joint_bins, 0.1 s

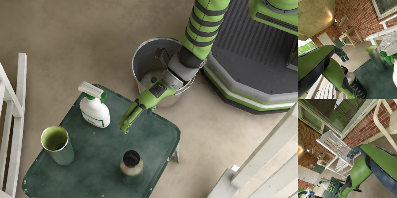R joints 11 56 5 105 98 55 -80, 626 -2 736, -22 97 -14, 98 21 -6, 118, tips 15 -28 141, 23 110 144, 6 110 144. L joints 30 24 -38 130 5 -50 4, 323 767 704, 15 42 -89, -32 -84 -45, 100, tips 15 16 143, 23 -98 144, 6 -98 144. Torso joints 286. Camera 161 1153 1834, 13 -37 -92, -92 -40 3

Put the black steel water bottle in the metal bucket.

128 128 128 128 128 128 128 255 128 128 128 128 128 128 128 128 128 134 127 128 119 119 136 133 215 128 128 128 128 128 128 128 128 128 128
